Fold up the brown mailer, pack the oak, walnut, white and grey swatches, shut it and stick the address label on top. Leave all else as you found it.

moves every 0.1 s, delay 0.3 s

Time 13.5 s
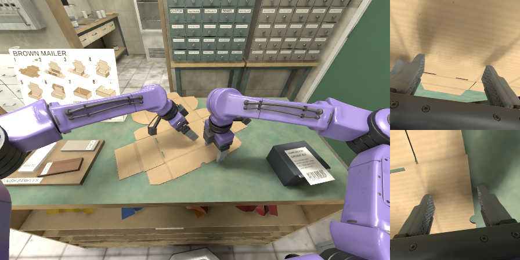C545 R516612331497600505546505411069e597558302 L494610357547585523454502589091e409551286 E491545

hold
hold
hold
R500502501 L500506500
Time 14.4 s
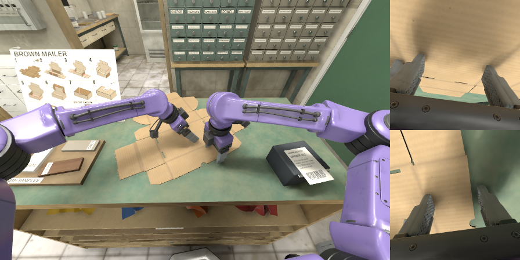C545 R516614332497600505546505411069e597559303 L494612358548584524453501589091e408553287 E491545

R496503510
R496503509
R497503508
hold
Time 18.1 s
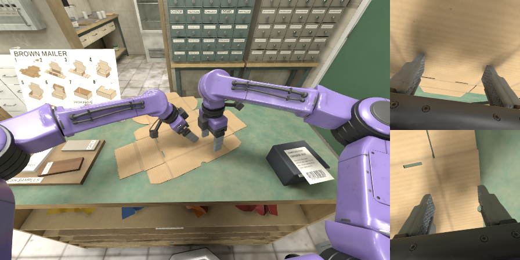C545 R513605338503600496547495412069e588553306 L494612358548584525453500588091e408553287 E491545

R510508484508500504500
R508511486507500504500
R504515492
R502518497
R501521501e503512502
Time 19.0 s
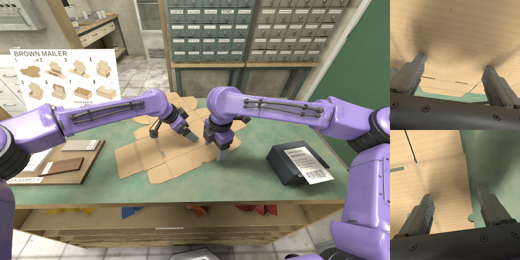C545 R516612332498600505547505412069e597558303 L494612358548584525453500588091e408553287 E491545

hold
R499505502 L501511499
R499504503
R498504505
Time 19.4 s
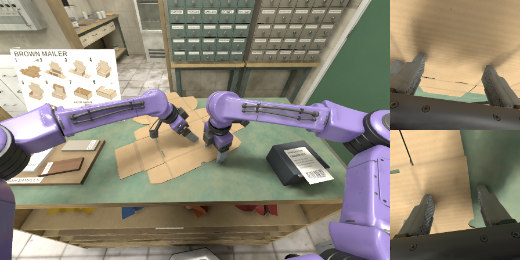C545 R516614332498600504547505412069e597559303 L494612358548584525453500588091e408553287 E491545

R497504507 L501512499
R496504508
R496504510
R496504510
R496504510
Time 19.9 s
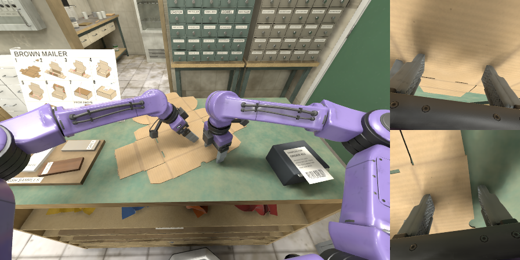C545 R516614333498600503547504412070e596559304 L494612358548584525453500588091e408553287 E491545

R497504508
hold
hold
hold
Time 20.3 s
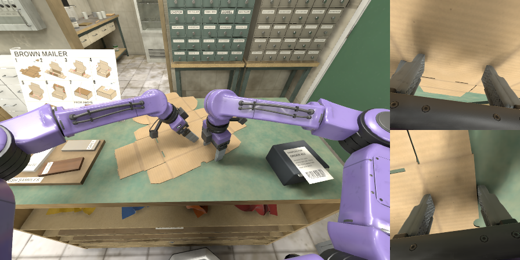C545 R515614335498600503547504412070e595559305 L494612358548584525453500588091e408553287 E491545

R498504506
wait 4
R498502506
R498500506
R498497506
R498494506
R498491506
R498490506500501500500
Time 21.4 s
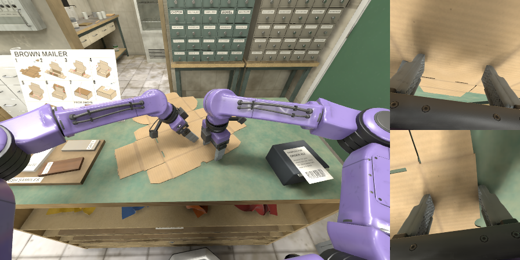C545 R514614335498600503547504412071e594559305 L494612358548584525453500588091e408553287 E491545

R497489507499501499500
R497489508498501499500
R496488508497500498500
R496488509496500498500
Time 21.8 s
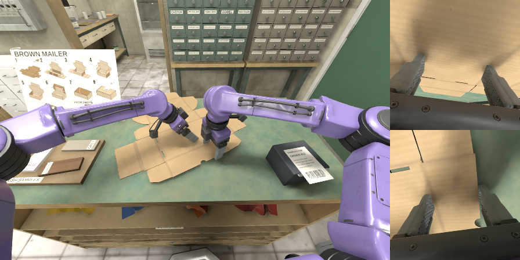C545 R514611335499600502547503412071e594557305 L494612358548584525453500588091e408553287 E491545

R495488510496500498500
R495489510496500498500
R496492509
hold
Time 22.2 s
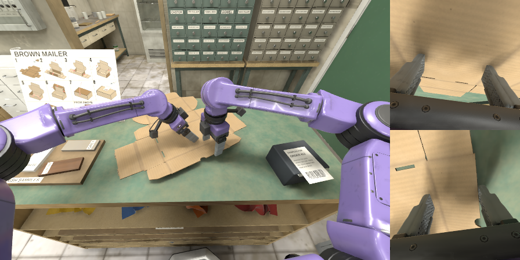C545 R514607336502600497547497412071e590554306 L494612358548584525453500588091e408553287 E491545

hold
hold
hold
R504499497502501501493
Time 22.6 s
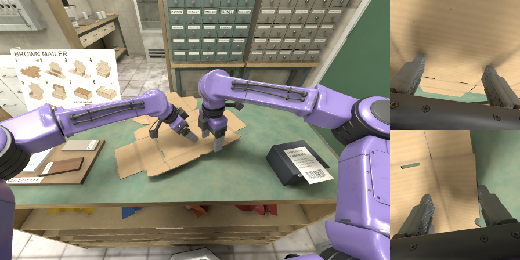C545 R513605337503600495547494412071e588553306 L494612358548584525453500588091e408553287 E491545

R510499491503501502491e518504492
R499502503499500500500e498500501 L500502503500500500500
hold
hold
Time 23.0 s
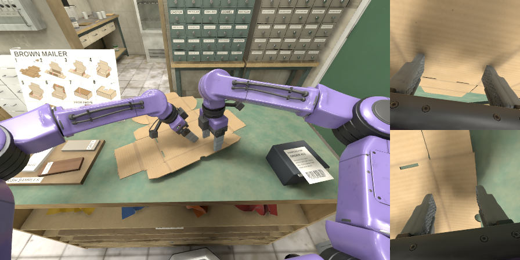C545 R514604336502600496546495412062e590553305 L494612358548584525453500588091e408552287 E491545

hold
hold
hold
R504498494502499501503 L500503500
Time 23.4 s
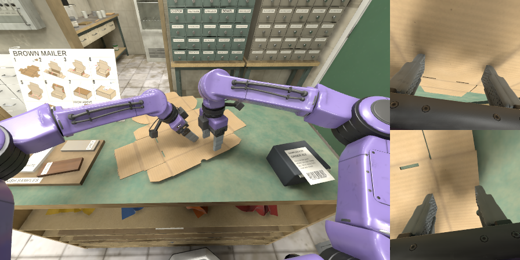C545 R514605337503600494547493412062e588553305 L494612358548584525453500588091e409552286 E491545

R508497489504499502500 L500504500
R510503488509499505500 L500505500
R510512492514499507495 L500506500
R508521496517500509500
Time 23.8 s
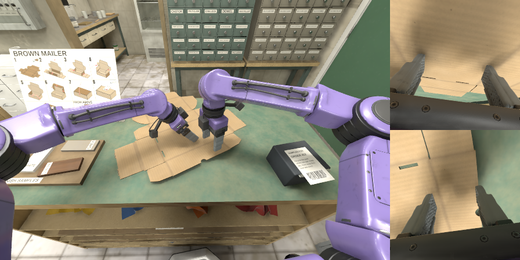C545 R514605336502600496547495412065e590552304 L494612358548584525453500588091e408552286 E491545

R506523498517500510500
R502516502513500508500
R498507506e509512497
R495495510505499502500
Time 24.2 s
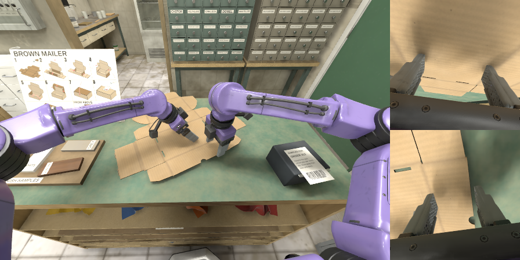C545 R517609334494599513547514413060e600557300 L494612358548584526453500588091e408553286 E491545

R494486512504500502500
R493479513
R493477515501500502490
R492480516496499505500
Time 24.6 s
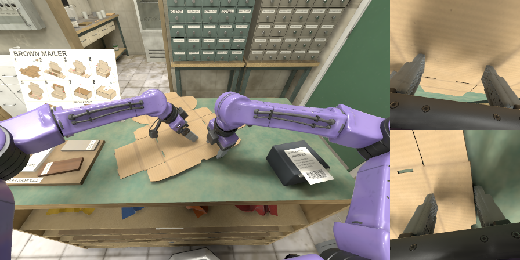C545 R516610335489597520547523415061e602560299 L494612358548584526453500588091e408553286 E491545

R492483515491497510488
R493487513488496515500
R494490512486496517489
R496493510487496518500
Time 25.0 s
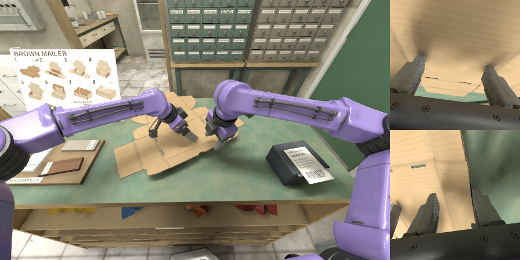C545 R515603339485597517547522415042e601557300 L493612359548584526453500588090e408553287 E491545

R496495510487496518490e508519499
R497496508488496519500
R498498507490497518492
R501499502493498513500
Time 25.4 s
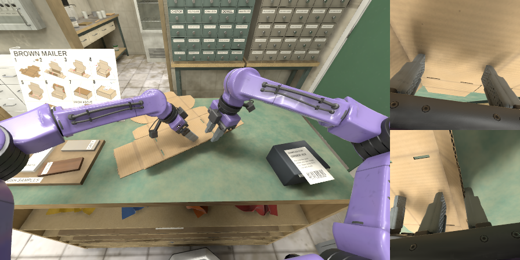C545 R513600342466594501548518414022e603562299 L493612358548584526453500588090e408552286 E491545

R503501497
R503501496
hold
hold
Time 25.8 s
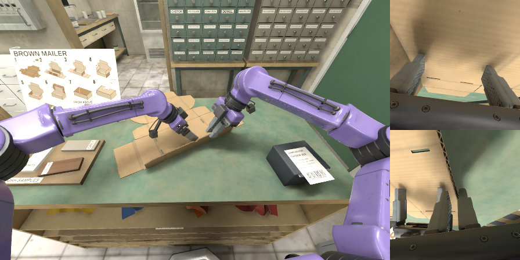C545 R513599342452587491548518414014e606567298 L493612358548584526453500588090e408552286 E491545

R500500501500500500486
hold
hold
hold
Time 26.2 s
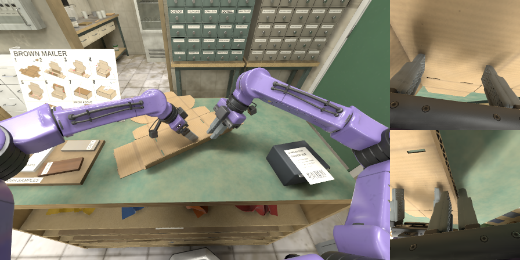C545 R513599342451587491548518414006e606567298 L493612358548584526453500588090e408552286 E491545

hold
hold
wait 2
R501501500498501499510
R501501500498501499509
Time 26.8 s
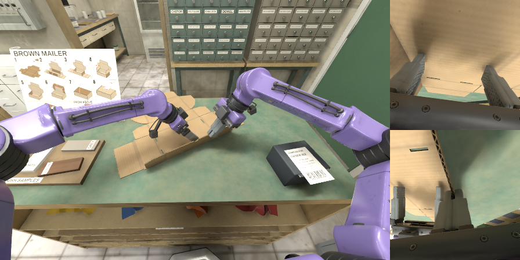C545 R513599342451587492548520415004e607567297 L494612358548584526453500588091e408552286 E491545

hold
L501506500
R499500502
R498500505500499500500
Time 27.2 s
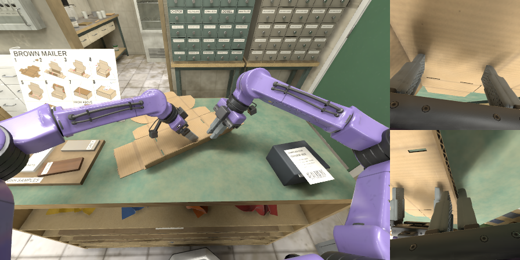C545 R513599342451587491548518414013e607567298 L493612358548584526453500588091e408553286 E491545

R497500507
R496501509500498500500
R497502508
R498502506
R499502504
